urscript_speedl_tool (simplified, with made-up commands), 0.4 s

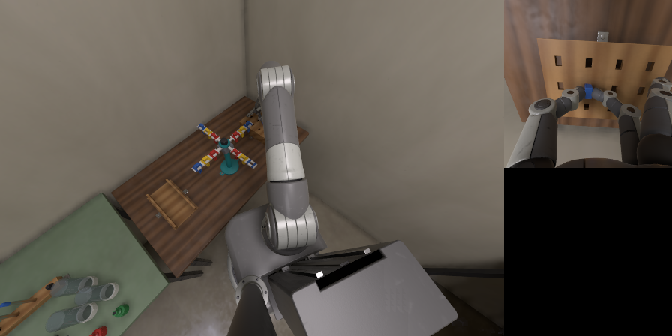R 79 774 795, 2 100 -2, -75 3 66, 8, tips 0 -16 175, 30 114 166, 0 15 177, -30 118 163. Base. Camera 869, 0 86 50, 100 0 0

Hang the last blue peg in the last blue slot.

speedl(in_tool([0.019, -0.017, -0.206, -0.18, 0.01, -0.18]), a=5)
rq_move(255)
set_thumb([0.000, 0.000, 0.000])
set_index([0.000, -0.014, 0.010])
set_middle([0.000, 0.000, 0.000])
set_ring([0.000, -0.025, 0.016])
set_base([0.000, 0.000, 0.000])
